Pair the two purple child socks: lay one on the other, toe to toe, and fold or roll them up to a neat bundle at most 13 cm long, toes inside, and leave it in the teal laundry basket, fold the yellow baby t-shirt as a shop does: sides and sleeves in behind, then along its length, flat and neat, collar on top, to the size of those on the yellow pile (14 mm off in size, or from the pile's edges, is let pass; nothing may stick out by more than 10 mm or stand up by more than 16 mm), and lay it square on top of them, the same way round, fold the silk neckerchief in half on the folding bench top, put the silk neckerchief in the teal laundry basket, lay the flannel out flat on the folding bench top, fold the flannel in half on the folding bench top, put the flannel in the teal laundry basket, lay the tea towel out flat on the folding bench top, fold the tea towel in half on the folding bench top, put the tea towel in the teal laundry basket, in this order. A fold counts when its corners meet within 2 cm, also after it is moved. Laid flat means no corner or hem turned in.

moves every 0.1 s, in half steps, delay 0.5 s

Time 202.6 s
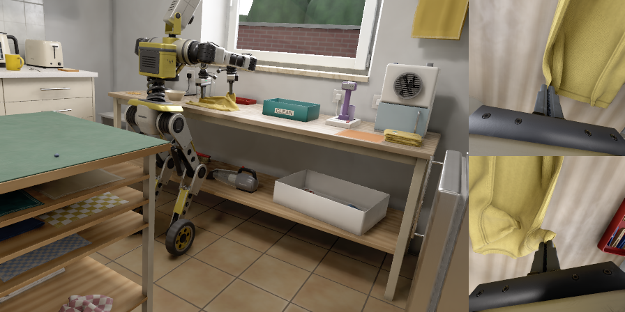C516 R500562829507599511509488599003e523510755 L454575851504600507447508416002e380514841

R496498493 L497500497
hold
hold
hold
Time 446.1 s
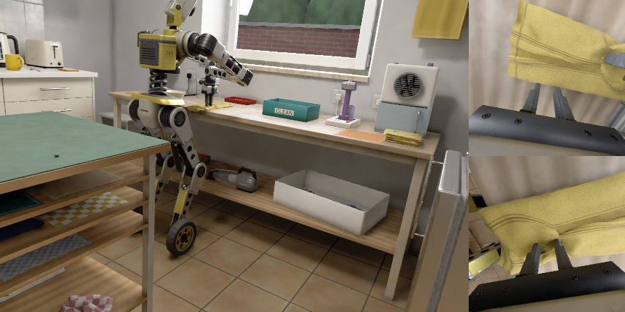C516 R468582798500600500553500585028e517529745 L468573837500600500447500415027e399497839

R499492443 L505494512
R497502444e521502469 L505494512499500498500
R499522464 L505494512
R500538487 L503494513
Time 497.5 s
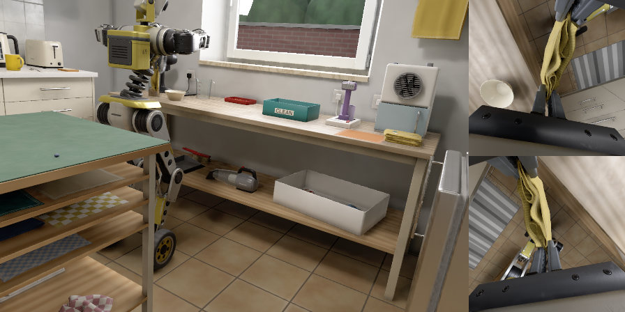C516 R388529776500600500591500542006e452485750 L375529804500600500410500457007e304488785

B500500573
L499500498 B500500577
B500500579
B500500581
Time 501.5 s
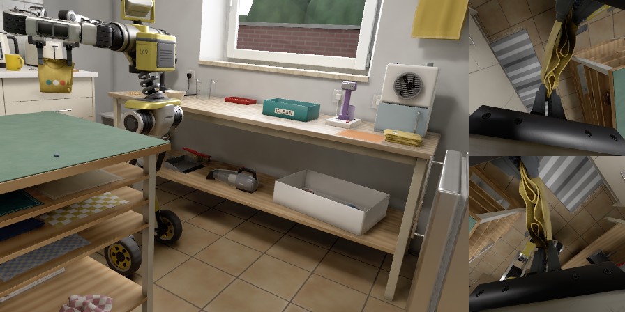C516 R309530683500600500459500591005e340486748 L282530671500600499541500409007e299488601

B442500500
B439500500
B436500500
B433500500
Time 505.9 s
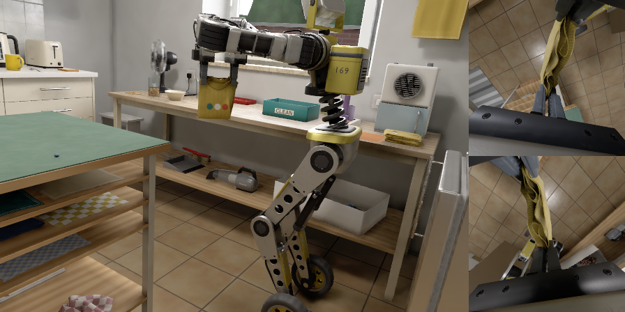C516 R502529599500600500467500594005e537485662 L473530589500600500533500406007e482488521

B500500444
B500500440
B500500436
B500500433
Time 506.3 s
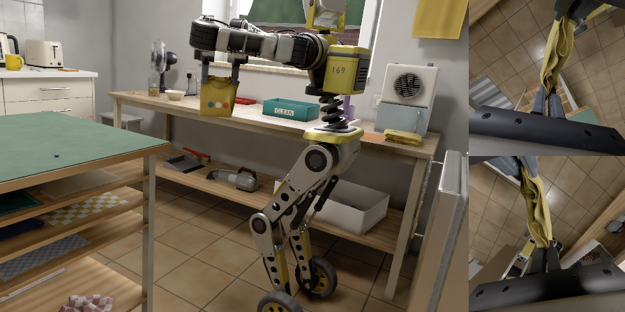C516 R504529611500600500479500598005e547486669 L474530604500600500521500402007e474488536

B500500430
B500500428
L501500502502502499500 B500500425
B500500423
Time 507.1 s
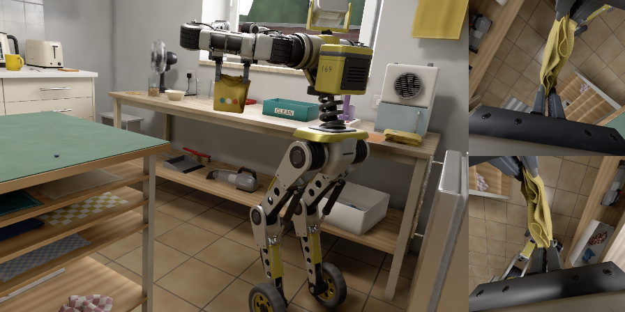C516 R518530642500600500518500598005e581486680 L488530647500600500482500402007e462488585

B500500414
B500500413
B500500413
B500500413
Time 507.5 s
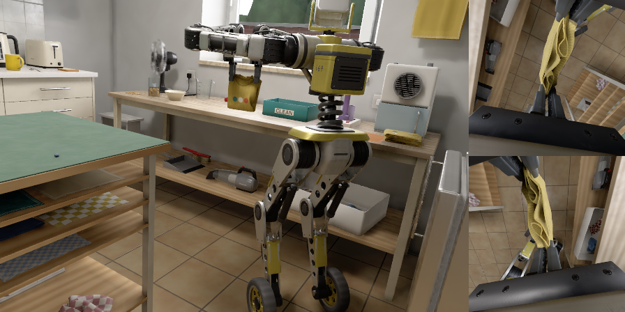C516 R533530658500600500541500591005e604486680 L505530670500600500459500409007e465488616

B500500413
B500500413
B500500413
B500500413
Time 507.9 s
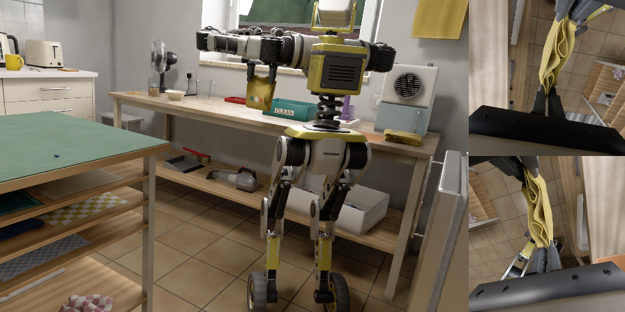C516 R552530671500600500563500577005e626486673 L529530690500600500437500423007e476488648

B500500414
B500500416
B500500418
B500500419
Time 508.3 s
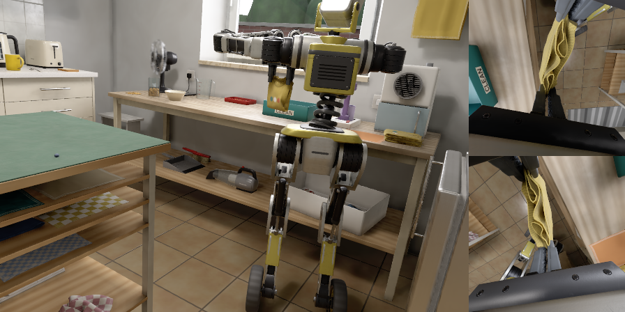C516 R575530678500600500581500558005e647486661 L557530702500600500419500442007e495488676

B500500421
B500500423
B500500426
B500500429
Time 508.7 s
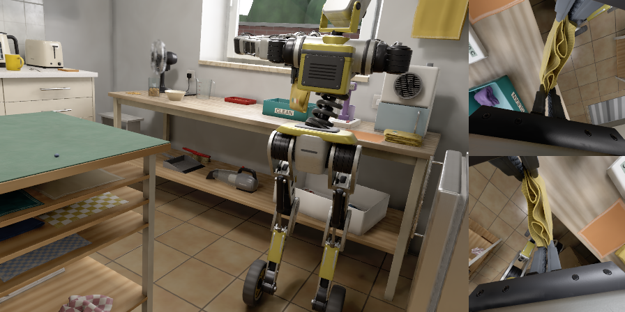C516 R600530679500600500594500533005e663486645 L591530707500600500405500467007e520488697

B500500432
B500500434
B500500437
B500500441
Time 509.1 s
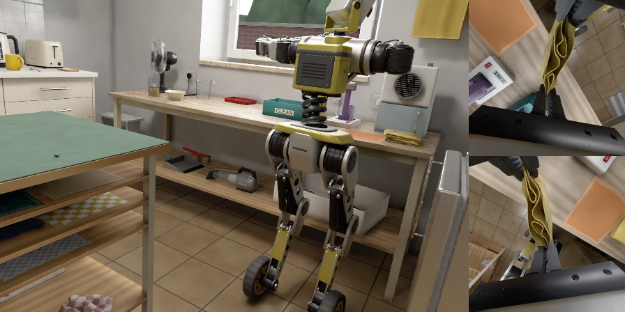C516 R619530675500600500599500513005e674486626 L615530705500600500401500487007e547488711

L498500501 B500500445
B500500449
B500500453
B500500457
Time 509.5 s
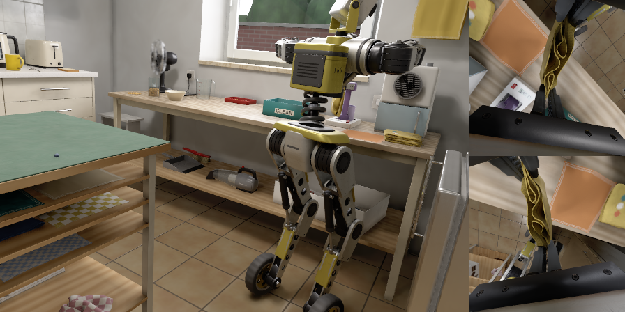C516 R635530668500600500600500492005e679486609 L638530698500600500400500508007e572488717

B500500461
B500500465
B500500469
R498500501 L497500500 B500500474
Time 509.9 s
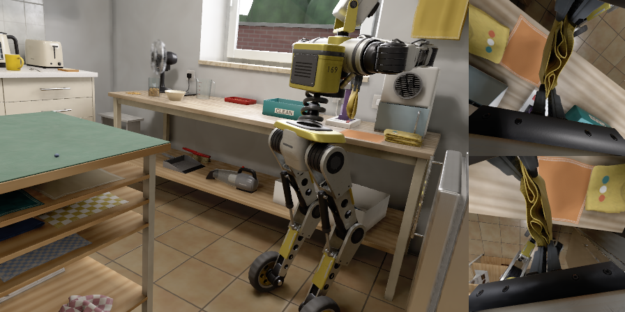C516 R647530659500600500597500476005e681486595 L654530689500600500403500524007e592488719

B500500479
B500500484
B500500489
B500500493
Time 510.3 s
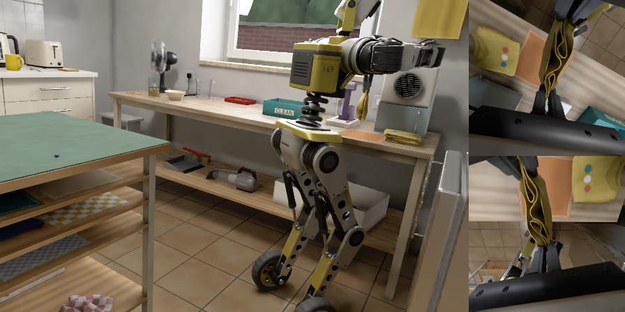C516 R655530652500600500594500465005e681486585 L665530681500600500406500535007e606488718

hold
hold
hold
hold
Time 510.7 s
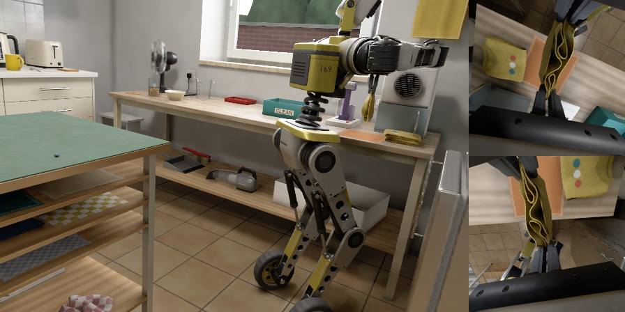C516 R658530649500600500592500460005e681486581 L670530676500600500409500540007e612488717

hold
hold
hold
hold
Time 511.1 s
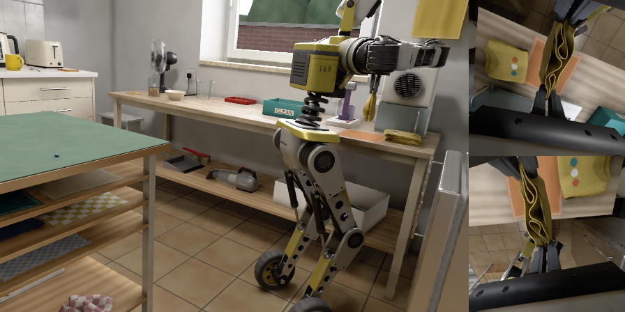C516 R659530648500600500591500459005e681486580 L671530676500600500409500541007e613488717

hold
hold
hold
hold
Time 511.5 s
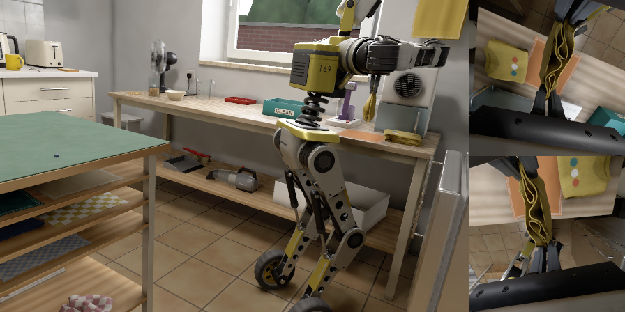C516 R659530648500600500591500459005e681486580 L671530676500600500409500541007e613488717

hold
hold
hold
hold
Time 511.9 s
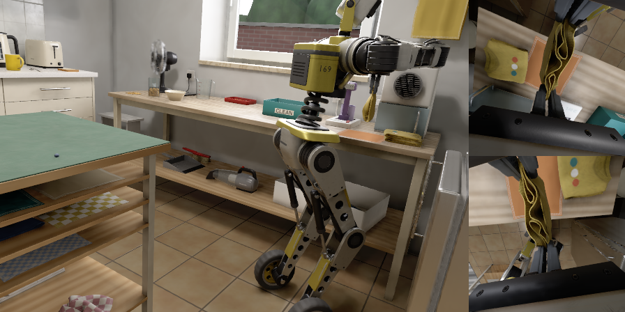C516 R659530648500600500591500459005e681486580 L671530676500600500409500541007e613488717

hold
R500502506506500498500 L500502506506500498500
R498506513509502495500 L500506513513502494500
R496510520513502494500 L500508518519502492500
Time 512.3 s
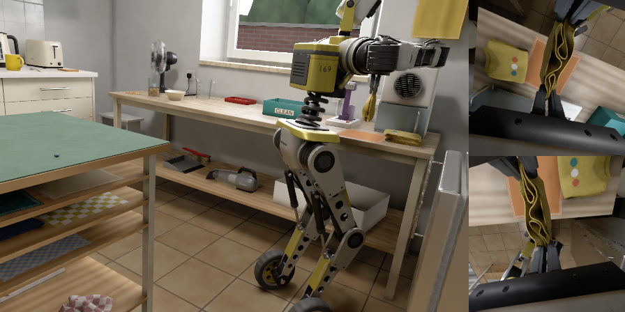C516 R659530648500600500591500459005e681486580 L671530676500600500409500541007e613488717

R495512525518502493500 L498510523522502489500
R498512525519502492500 L498512523524502488500
R497510524519502492500 L498510523523502491500
R497508518515502493500 L499508517518502493500
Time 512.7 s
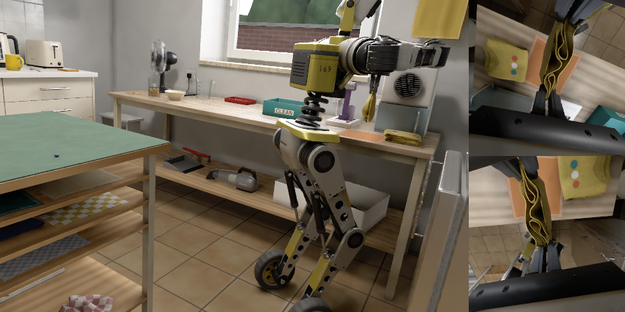C516 R659530649502600503591500458005e681486580 L671530677502600504409500542007e613488717

R499506511509502495500 L499506511512502495500
R500502506
hold
L500500500502500499500
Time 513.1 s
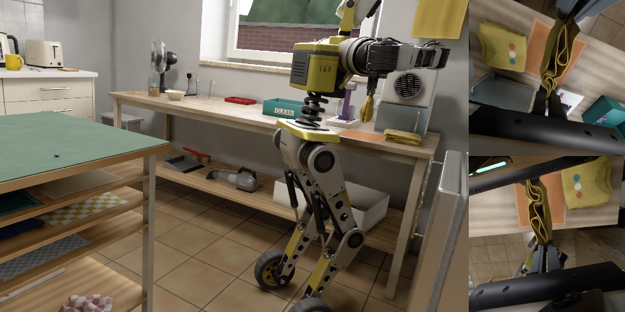C516 R658533655508598516590500457005e681487580 L671533682510597521410500543007e611488717

R500500500
hold
hold
hold
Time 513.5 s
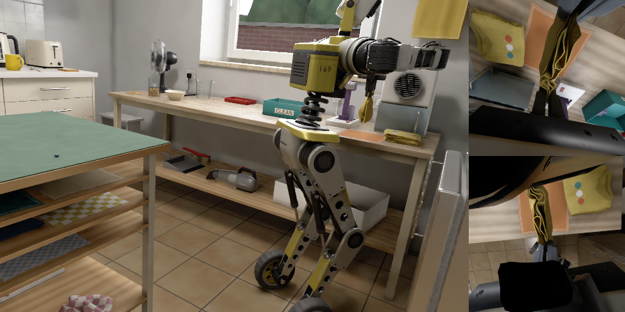C516 R658533656510597520590500457005e681488580 L670533683512596526410500543007e611489717

hold
R499500498
hold
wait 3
B504500500
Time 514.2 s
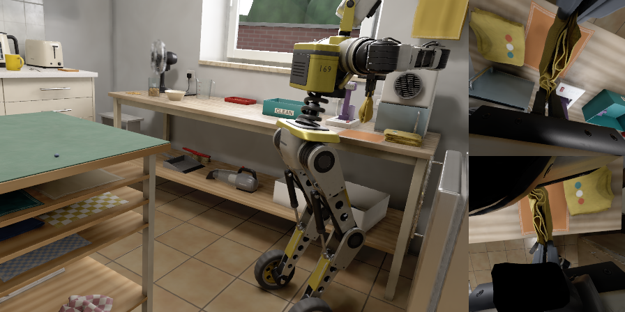C516 R658533656510597520590500457005e681488580 L670533683513596526410500543007e611489717

B517500500
B533500500
B544500500
B546500500
B538500500
B522500500
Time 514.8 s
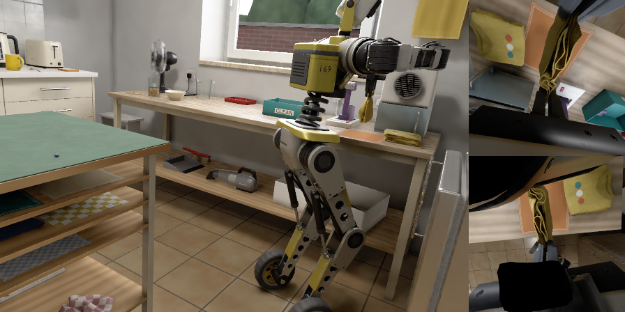C516 R658533656510597520590500457005e684488580 L671533683513596526410500543007e613489718

L497498500
hold
hold
hold
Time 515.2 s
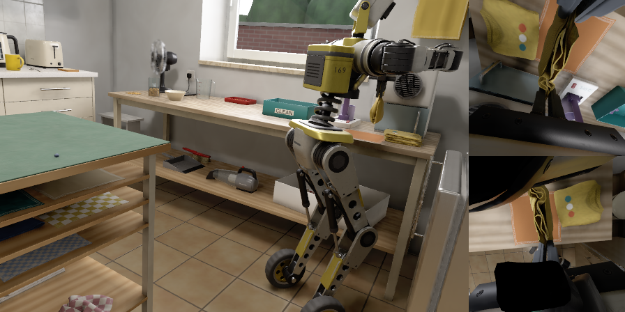C516 R678534662510598520590500457005e701488585 L691534689513596526410500543007e631489723

hold
hold
hold
hold
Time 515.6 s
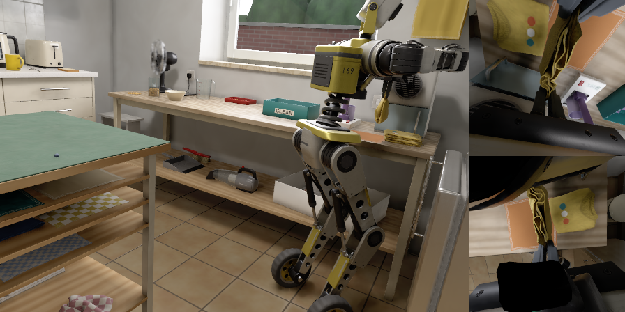C516 R679533662510597520590500457005e703488586 L692533689513596526410500543007e632489724

hold
hold
hold
hold
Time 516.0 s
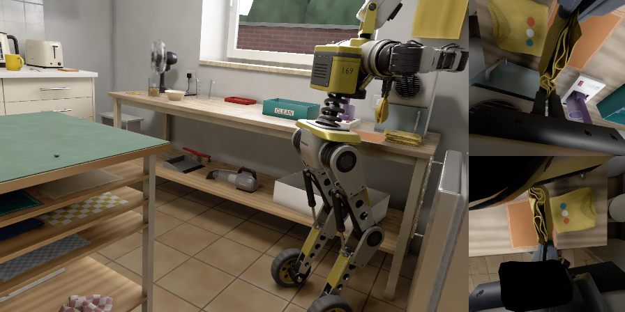C516 R679533662510597520590500457005e703488586 L692533689513596526410500543007e632489724

hold
hold
R500512497 L500512497
R499526496 L499526496
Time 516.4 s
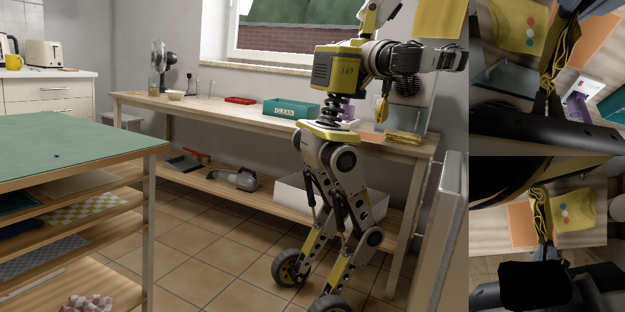C516 R679533662510597520590500457005e703488586 L692533689513596526410500543007e632489724

R500536494 L500536494
R502538493 L502538493
R504534492 L504534492
R508526494501500502500 L506528492
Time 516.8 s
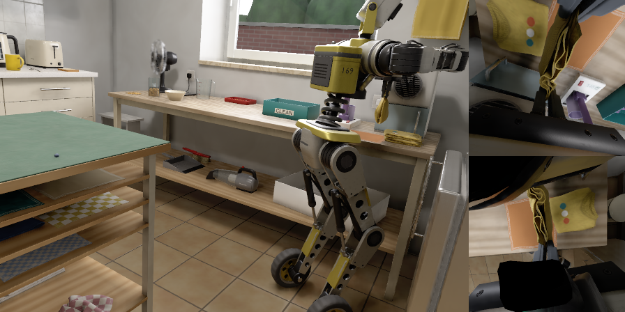C516 R679534662510597520590500457005e703488586 L692533689513596526410500543007e633489724

R512516492503500503500 L512518492503500503500
R518508490502500506500 L518510490502500506500
R525506486505500509500 L524506488503502510500
R530506485506500513500 L529506488506502513500
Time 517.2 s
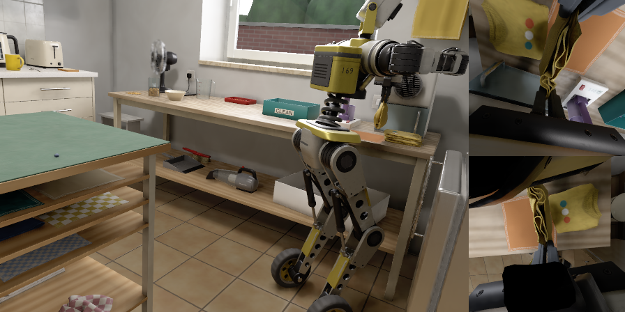C516 R679541661510597520590500457005e704492584 L692541688513596526410500543007e634492723

R534508484507500515500 L535508486507500515500
R537512485509500516500 L535510483509500516500
R537514485509500516500 L537514482509500516500
R537516485507502518500 L538516483509500516500e557490459
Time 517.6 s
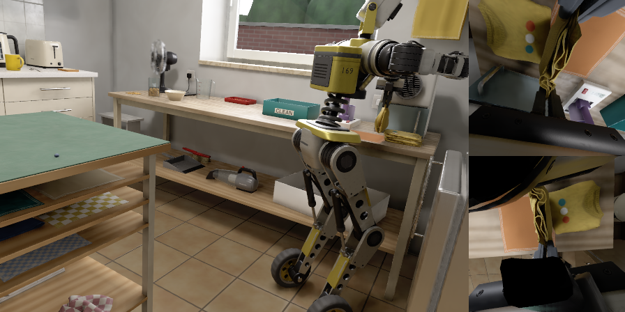C516 R682544659507597522590503457005e707495579 L695545686510596528410497543007e640493721

R535518486507502515500e506512479 L535518486507500515500e552482459
R532520486506500513500e506524466 L532520486508502512500e544490460
R530524485506500513500e504530471 L529522488506502510500
R529524488508500512500 L529522488505500509500
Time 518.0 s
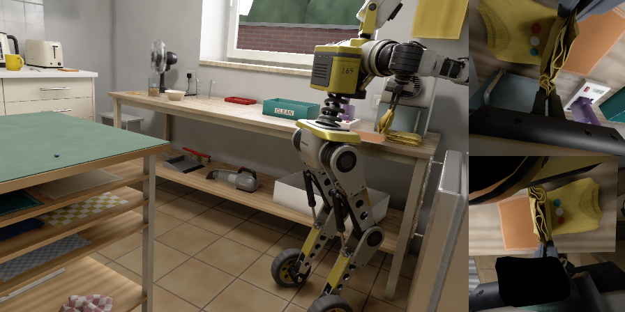C516 R691547655494596528589518458005e710501570 L704547682497594534411482542007e653493713

R528522490506500510500 L528524490505500509500
R525524489503500510500 L525526489505500512500
R523526491503500510500 L523526491505500512500
R522526492506500510500 L522526492505500509500
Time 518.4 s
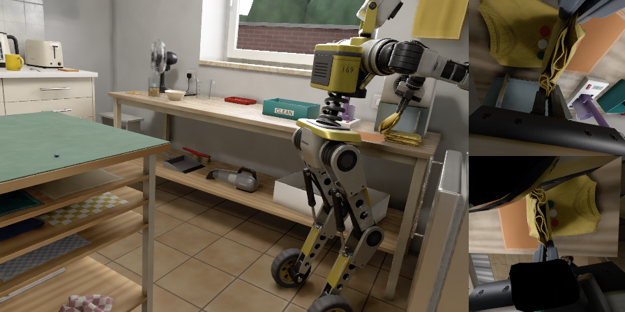C516 R697551653485594532587528458005e711506563 L710551679489592538414472542007e663492704

R522528492506500510500 L520528493505502509500
R519528492505500509500 L520526493505502509500
R518526493505500509500 L518526493505500509500
R516526494505500509500 L516526494505500509500
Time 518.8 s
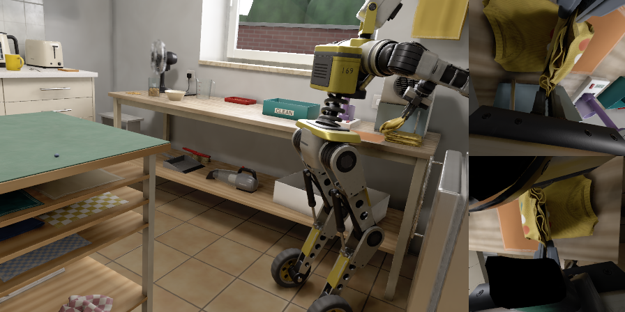C516 R703556650478591535584536460005e711511558 L716556677481589541416464540007e670495696

R515526496502500509500 L513526494504500507500
R512526495502500509500 L512526495504500507500
R510524497504500507500 L510524497504500507500
R509522495505502506500 L510524497504502507500
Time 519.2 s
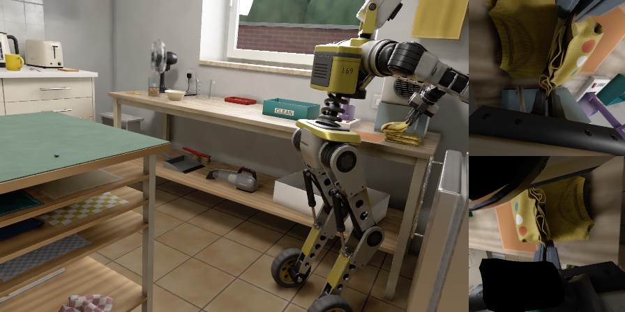C516 R707562648471588539581544462005e710516556 L720562676475586544419456539007e675499687

R507518496 L509518498
R506512498500500503500 L506512498501500502500
R503506500
L500504500
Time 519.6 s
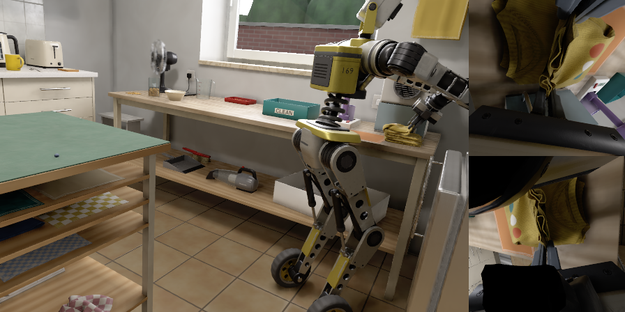C516 R710568648466584541578550463005e709520556 L723567674470583547422450537007e678503679

hold
hold
hold
L501502502500500500500
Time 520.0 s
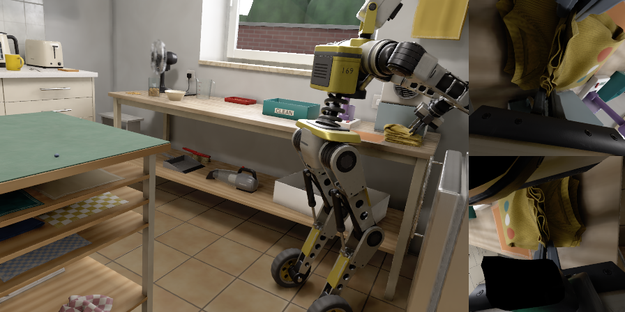C516 R712571647463583542577553463005e708521556 L724571674467581548423447537007e679505675

hold
hold
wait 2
R503502497 L503504497
R506502495 L506506495
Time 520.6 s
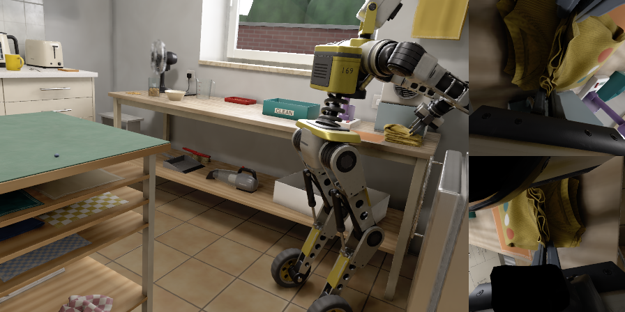C516 R712571647463583542577553463005e708521556 L724571674467581549424447536007e679505674

R506504492501500502500 L508506494
R506504492 L506506492
R506504495 L506506492
R505504496
L503506495
R502502499499500498508
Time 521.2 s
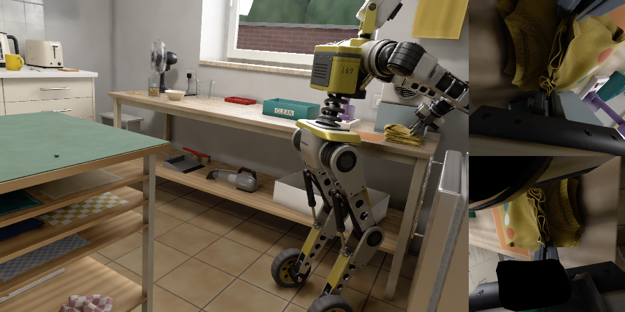C516 R712571646463582543576553464005e708522555 L725571673467581549424447536007e680506673

hold
R502500499500500500510 L503504497499500498504
R502500499500500500505
R503500500500500500503 L503502497499500498511
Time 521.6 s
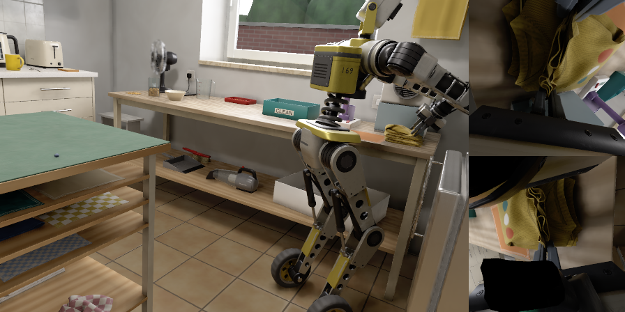C516 R713572645463582543576553464005e708522554 L726571672467581549424446536007e680506671

R501498502
R500496500500500500510 L500498500499500498504
R502496499 L502496499
hold
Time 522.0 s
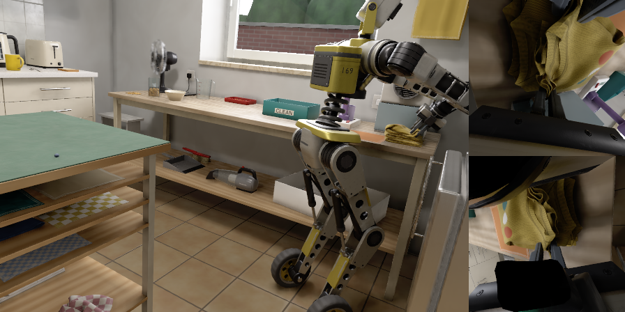C516 R713572645463582543577553464014e708522554 L726571672467581549424447536012e680506670

R504496499 L506496498
R507496496 L510496497
R515496493499500498500 L513498494499500498500
R519498492497500497500 L516498491497500497500
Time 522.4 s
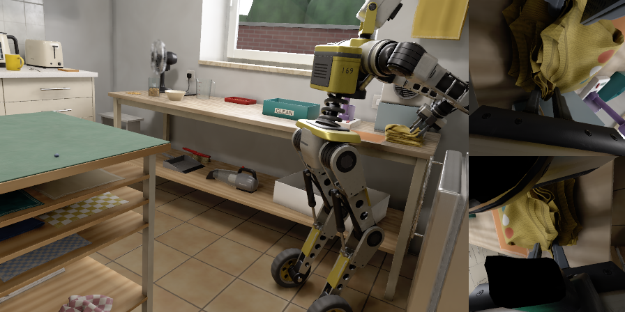C516 R714571645463583543577553463023e708522554 L726571672467581548423447537022e680506671

R519498492499500496500 L519496492497500497500
R519496492499500496500 L521496490499500496500
R522494489498500494500 L522496489498500494500
R524492488496500493500 L524494488496500493500
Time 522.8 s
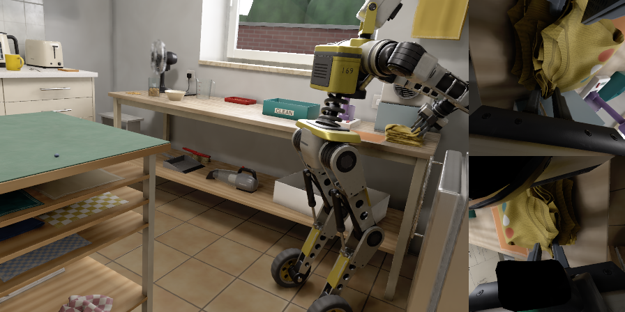C516 R715570644464583542577553463023e708521554 L728570671468581548423448537022e681506668

R521492488496500493500 L522490489498500491500
R517488489495500491500 L518486490497502490500
R508478494494500487500e510472494 L509476495494500487500
R499466498491500484500 L499466498493500485500
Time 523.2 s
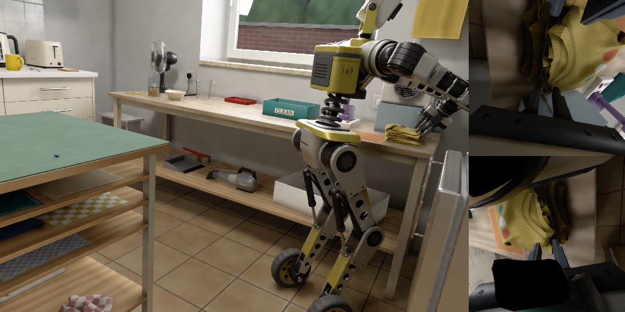C516 R720569642467585541579549463023e709519553 L733570669470583546421451538022e682506662

R492454499490500482500 L492456499490500482500e486460583
R490450498490500482500 L489450496490500482500e482456575
R493456498493500485500 L490456498493500485500
R493468498497500490500 L493468498494500490500
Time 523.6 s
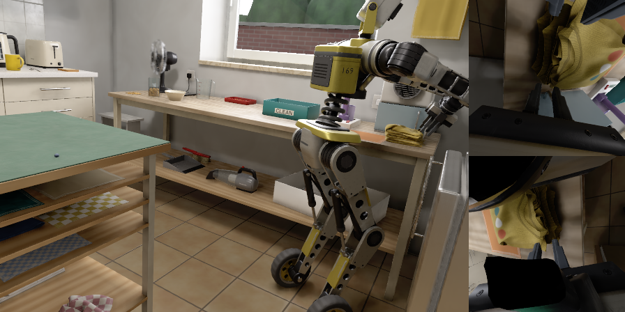C516 R723566640473588538582542461023e711515552 L736566667477587544418458539022e682503665

R496484498498500494500 L497484500
hold
L500502500500500500500
hold
